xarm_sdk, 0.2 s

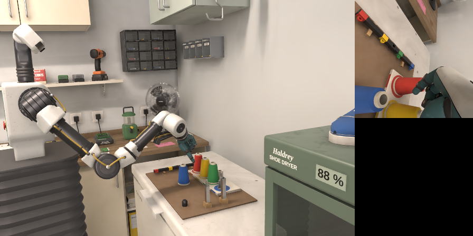R 609 -278 116, 42 -19 -89, 43 90 1, 36, tips 15 11 124, 15 82 126, 7 43 74, -10 40 66, -21 39 60. Base. Camera -88 -1364 545, 49 85 -19, 86 -51 -4
arm.set_servo_cartesian([608.8, -277.5, 116.1, 179.5, 27.3, 154.5])
arm.set_gripper_position(319)
arm.move_thumb(15.2, 11.4, 124.3)
arm.move_index(15.0, 81.9, 125.7)
arm.move_middle(6.6, 43.1, 73.9)
arm.move_ring(-10.0, 40.0, 66.0)
arm.move_little(-21.0, 38.8, 59.7)
base.move(0.0, 0.0, 0.0)

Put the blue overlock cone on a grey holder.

arm.set_servo_cartesian([571.3, -271.4, 113.5, 179.8, 26.3, 149.7])
arm.set_gripper_position(322)
arm.move_thumb(15.3, 11.3, 124.3)
arm.move_index(15.0, 82.2, 125.7)
arm.move_middle(6.6, 43.1, 74.0)
arm.move_ring(-10.1, 40.1, 65.4)
arm.move_little(-20.6, 38.8, 59.7)
base.move(-0.1, -0.1, 0.0)
